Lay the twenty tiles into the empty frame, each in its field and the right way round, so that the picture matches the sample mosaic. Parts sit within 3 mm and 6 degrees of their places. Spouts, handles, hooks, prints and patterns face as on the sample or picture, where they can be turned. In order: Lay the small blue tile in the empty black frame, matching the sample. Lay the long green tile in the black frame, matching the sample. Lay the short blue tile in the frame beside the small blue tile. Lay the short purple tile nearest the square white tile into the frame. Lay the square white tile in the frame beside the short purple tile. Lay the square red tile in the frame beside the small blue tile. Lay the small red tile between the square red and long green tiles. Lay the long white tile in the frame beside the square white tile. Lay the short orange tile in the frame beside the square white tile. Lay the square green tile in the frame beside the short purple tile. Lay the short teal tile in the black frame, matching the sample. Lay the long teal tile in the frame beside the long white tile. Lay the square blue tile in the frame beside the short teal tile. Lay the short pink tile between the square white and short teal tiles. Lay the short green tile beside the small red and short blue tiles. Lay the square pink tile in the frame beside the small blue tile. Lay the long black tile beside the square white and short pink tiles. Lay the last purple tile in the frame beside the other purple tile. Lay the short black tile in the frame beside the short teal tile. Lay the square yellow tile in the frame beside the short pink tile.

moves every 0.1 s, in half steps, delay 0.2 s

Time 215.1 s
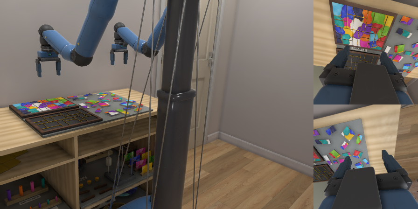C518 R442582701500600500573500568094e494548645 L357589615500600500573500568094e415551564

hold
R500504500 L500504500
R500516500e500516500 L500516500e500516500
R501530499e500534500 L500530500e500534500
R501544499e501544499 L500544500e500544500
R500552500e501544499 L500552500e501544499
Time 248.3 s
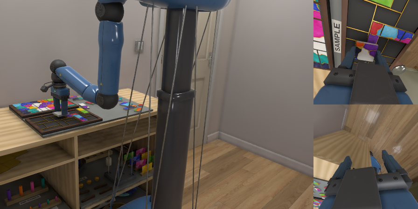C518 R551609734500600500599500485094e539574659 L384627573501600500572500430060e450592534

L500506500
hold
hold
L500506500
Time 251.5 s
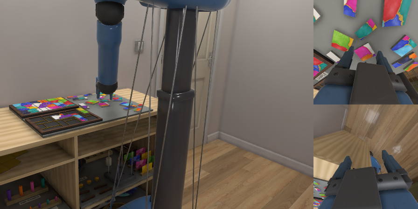C518 R551609734500600500599500485094e539574659 L430626646500600500600500491070e445584569

L547508572503480500500
L532510550501486499500
L518510530501490499500
L507512513
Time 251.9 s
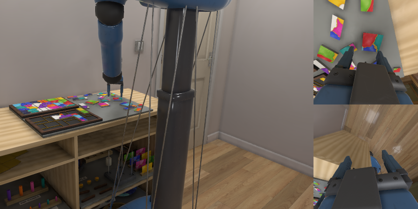C518 R551609734500600500599500485094e539574659 L443627665499600499600501510070e448574586

L501510504
L499506501
hold
hold
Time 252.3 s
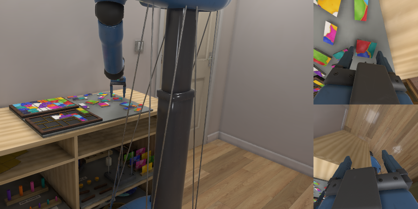C518 R551609734500600500599500485094e539574659 L445630669500600500599500514070e449571590

hold
L499508499
L500518497
L500518497
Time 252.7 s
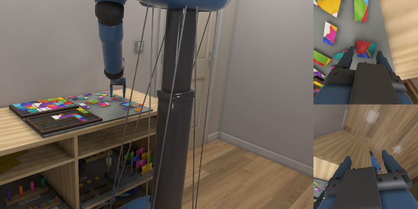C518 R551609734500600500599500485094e539574659 L445630669500600500599500514070e449571589

L500514500500500500484
hold
hold
hold
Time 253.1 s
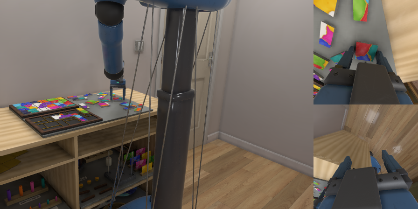C518 R551609734500600500599500485094e539574659 L445634669500600500599500514070e449572589

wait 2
L500498500500500500493
L500488500500500500504
L500478497
L497472486500502500500
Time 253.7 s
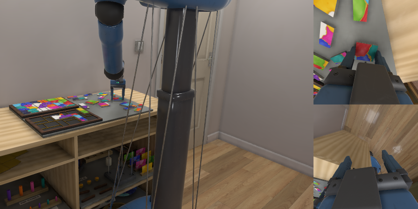C518 R551609734500600500599500485094e539574659 L445634669500600500599500514060e449571590

L493472473500508500500
L485476447500516500500
L480480422500522500500
L475488396500530500500
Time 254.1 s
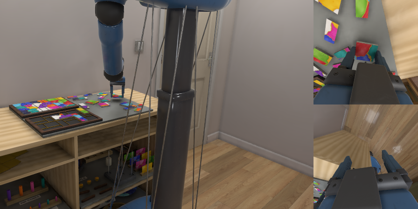C518 R551609734500600500599500485094e539574659 L444629666500600500599500511060e449574586

L471494381500536500500
L470498374499538501500
L470500374499538501500
L468500375497536500500
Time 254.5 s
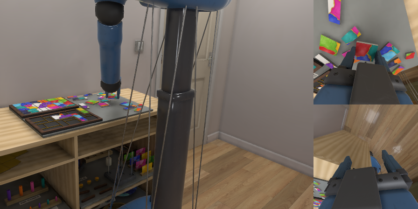C518 R551609734500600500599500485094e539574659 L439626646500600501599500490060e448585567

L468500375497536500500
L468500375499538501500
L470502374500538500500
L470502374500538500500
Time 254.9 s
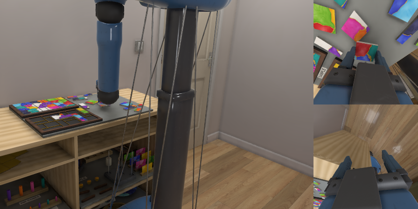C518 R551609734500600500599500485094e539574659 L432626618500600500593500463060e449591544

L470502376499536501500
L472504391499532501500
L478504410499528501500
L484504437499520501500
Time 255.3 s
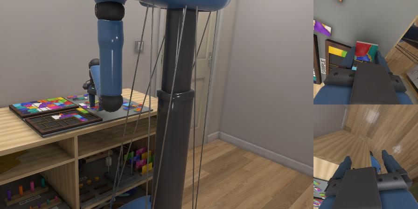C518 R551609734500600500599500485094e539574659 L425626591500600501579500439060e457591521

L489506463499512501500
L495510483
L497510494
hold
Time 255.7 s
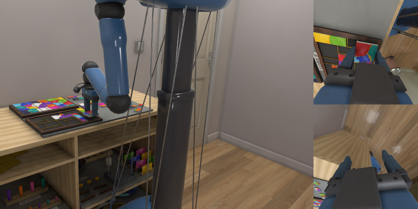C518 R551609734500600500599500485094e539574659 L422627577500600501568500427060e465588512

L500502500
hold
hold
L501506501
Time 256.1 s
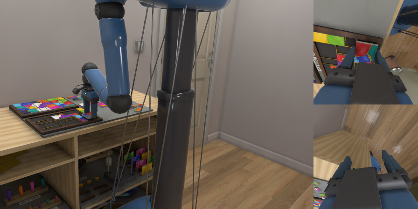C518 R551609734500600500599500485094e539574659 L421629576500600500568500427060e466588512

L501512501
L500514500
L500512500500500500510
L500506500
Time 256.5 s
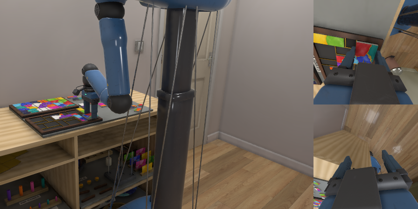C518 R551609734500600500599500485094e539574659 L422630576500600500568500427060e466588512

hold
hold
hold
L500492500
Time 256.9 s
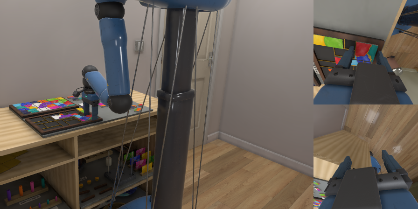C518 R551609734500600500599500485094e539574659 L422632576500600500568500427070e466588511

L500482500
L500474500
L500472500
L500482500
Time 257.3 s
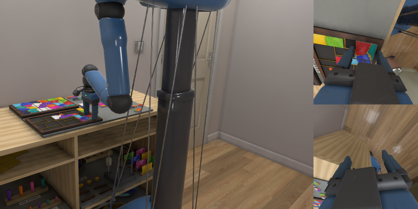C518 R551609734500600500599500485094e539574659 L422630576500600500568500427070e466588512

hold
hold
B500500499
B499496492
B497488479
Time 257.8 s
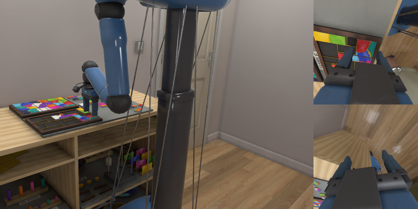C518 R551609734500600500599500485094e539574659 L422626576500600500568500427070e465588512

L503498500 B495479464
B493472451
B491467441
B489463434
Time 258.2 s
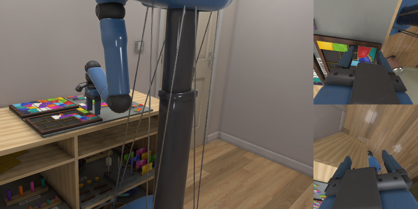C518 R564608733500600501598500479094e549574659 L426627583500600501564500423070e467588517

R501498499500500500500 B488461429
B488461428
B489463431
B491466438
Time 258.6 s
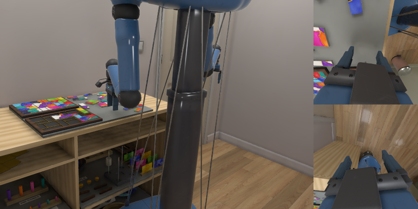C518 R615609725500600500592500460094e584574655 L450626605500600500547500412070e476588532

B492471447
B494477457
B496484471
B498492486
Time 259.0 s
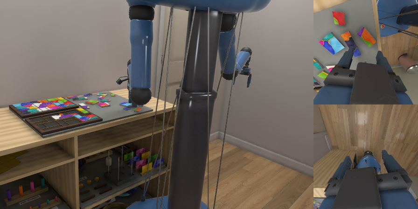C518 R660609708500600500582500443094e616574645 L475626621500600500529500404070e486588545

hold
hold
hold
hold
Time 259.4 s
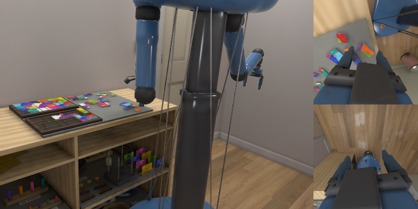C518 R673609700500600500579500439094e625574640 L483626625500600500524500403070e490588548

hold
hold
hold
hold
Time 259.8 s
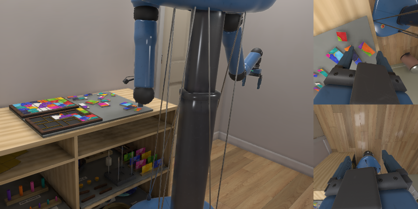C518 R671608701500600500579500439094e625574641 L482626625500600500524500403070e490588548

hold
L499500504500492500469
L500498508500480500500
L501498516500460500500
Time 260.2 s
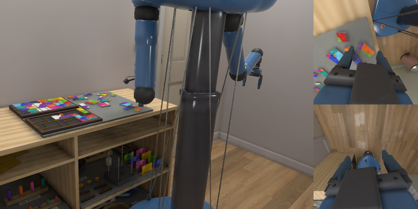C518 R672608701500600500579500439094e625574641 L482626625500600500524500403070e490588548

L501500524500442500500
L501500533500424500500
L501498538500412500500
L501500538500408500500
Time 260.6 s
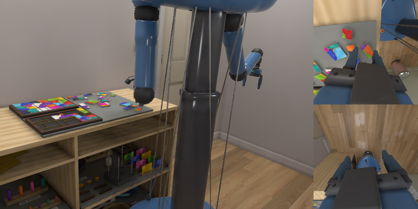C518 R672609701500600500579500439094e625574641 L482626628500600500551500414039e489589552

L501500538500406500500
L501500538501406499500
L501502538501408499500
L501506533500418500500
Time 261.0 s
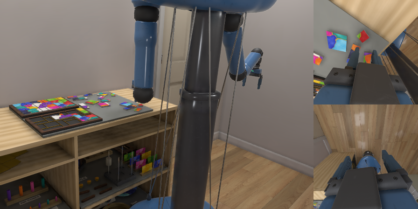C518 R672608701500600500579500439094e625574641 L482626637500600500594500465039e488591561

L501508527500434500500
L500510520500454500500
L500512511500472500500
L501512504501486499500
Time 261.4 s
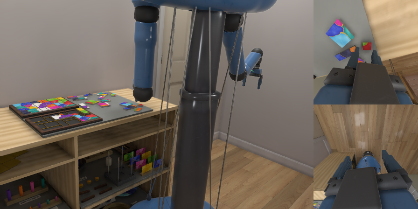C518 R672608701500600500579500439094e625574641 L483627644500600500597500525039e488592568

L501510501
L500506500500500500500
hold
hold
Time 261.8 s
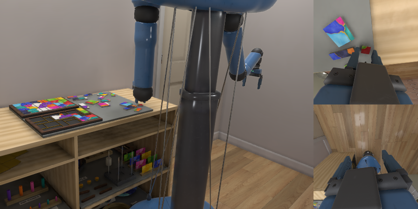C518 R672608701500600500579500439094e625574641 L483630646500600500592500538039e488592568

L500508500
L501516499
L501516499
L500514500500500500484
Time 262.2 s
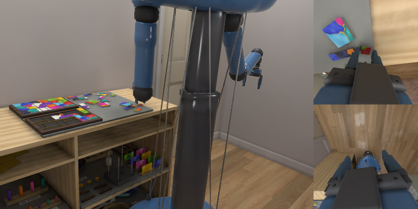C518 R672608701500600500579500439094e625574641 L483631646500600500592500538039e488592568

hold
hold
hold
hold
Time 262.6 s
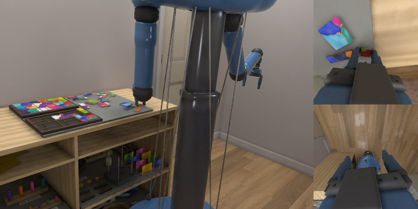C518 R672608701500600500579500439094e625574641 L483634646500600500592500538038e488592568

hold
L500498500500500500493
L500490500500500500504
L499480499
L490474493
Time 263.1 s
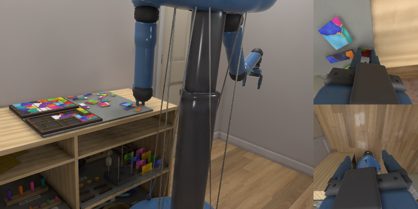C518 R672608701500600500579500439094e625574641 L483634646500600500592500538028e488592568

L479472484500498500500
L458476471500494500500
L437482458500490500500
L419488445500488500500
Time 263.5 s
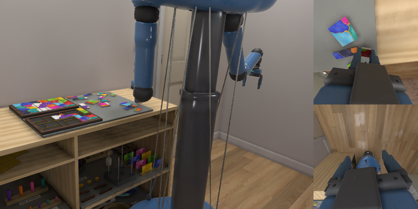C518 R672609701500600500579500439094e625574641 L480628643500600500592500539028e488592567

L406494437499488501500
L399498433500486503500
L399500430500486503500
L401500432499486501500
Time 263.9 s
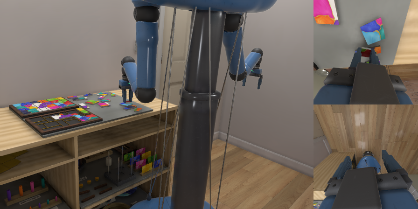C518 R672608701500600500579500439094e625574641 L461626631501600500588499547028e491591562

L399500433499486501500
L399500430499486501500
L402502425497486503500
L414502414497486503500
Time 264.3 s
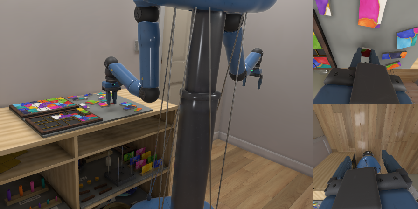C518 R672609701500600500579500439094e625574641 L440626616501600501583498556028e496591564

L427502407499486501500
L441502413499488501500
L455504427499490501500
L468504447499494501500
